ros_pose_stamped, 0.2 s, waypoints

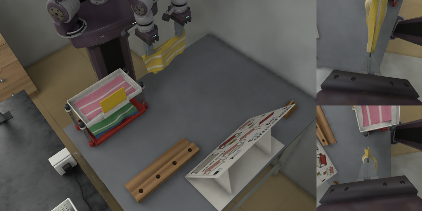R 326 33 326, 0 0 -100, -99 -13 0, 2. L 303 203 325, 0 -2 -100, -99 -14 1, 3. Base. Camera 1125 -355 1122, -54 27 -80, 53 84 -8
right_pose: {position: {x: 0.3255, y: 0.0333, z: 0.3261}, orientation: {x: -0.753, y: 0.658, z: -0.002, w: 0.001}}
right_gripper: {position: 0.0022}
left_pose: {position: {x: 0.3034, y: 0.2026, z: 0.3248}, orientation: {x: 0.754, y: -0.657, z: 0.005, w: 0.008}}
left_gripper: {position: 0.0025}
base: {forward: 0.0000, left: 0.0000, turn_left: 0.000}

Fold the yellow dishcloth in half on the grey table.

right_pose: {position: {x: 0.3266, y: 0.0606, z: 0.3152}, orientation: {x: -0.752, y: 0.659, z: -0.005, w: 0.000}}
right_gripper: {position: 0.0023}
left_pose: {position: {x: 0.3069, y: 0.2308, z: 0.3151}, orientation: {x: 0.752, y: -0.659, z: -0.002, w: 0.000}}
left_gripper: {position: 0.0055}
base: {forward: 0.0004, left: 0.0002, turn_left: 0.000}
